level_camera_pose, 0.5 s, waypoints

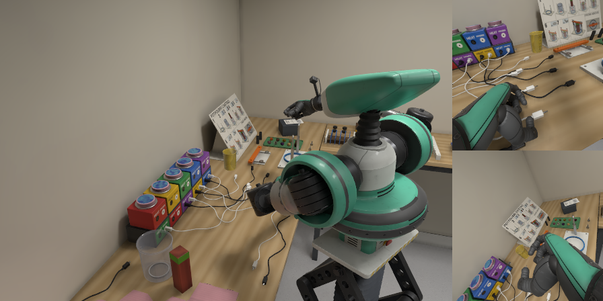R 234 534 1459, -88 47 -5, 3 16 99, 16, tips 17 25 107, 17 69 108, 7 44 74, -10 40 66, -21 39 60. L 240 872 1371, 18 89 42, 93 -1 -37, 15, tips 18 -26 107, 17 -68 107, 6 -43 74, -10 -40 67, -21 -39 60. Base. Camera 895, -2 43 90, 100 4 0
R558633615412547495503516599016t500500500i500500500m500500500r500500500l500500500 L560718593518589542593499463015t500500500i500500500m500500500r500500500l500500500 B500500500

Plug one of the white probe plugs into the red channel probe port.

L560721593518589542592499462003t500494498i501506498m500500498r500500498l500500498
